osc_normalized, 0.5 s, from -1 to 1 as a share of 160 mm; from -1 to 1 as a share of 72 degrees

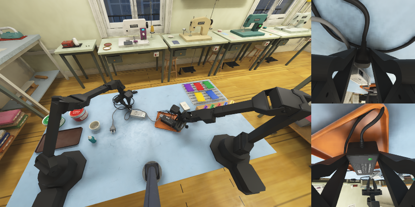R 269 -171 28, 32 41 -85, -77 63 2, 48. L 477 156 21, -24 -19 -95, 70 -71 -4, 24. Camera -83 -9 665, 65 -7 -76, -11 -99 0

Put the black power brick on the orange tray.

[0.000, 0.000, 0.000, 0.000, 0.000, 0.000, -0.32, 0.064, -0.070, 0.061, 0.007, 0.003, 0.155, 0.41]
